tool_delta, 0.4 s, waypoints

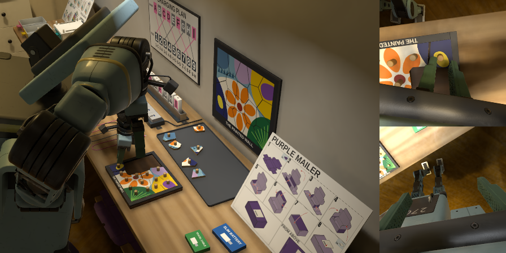R -124 579 848, 1 100 0, 22 0 -97, 110. L -268 1011 1343, -24 97 -4, -14 0 99, 21. Base. Camera 1873, 0 54 84, 100 0 0

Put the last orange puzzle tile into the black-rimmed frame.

R500500500 L400571469507478451500 B500500500
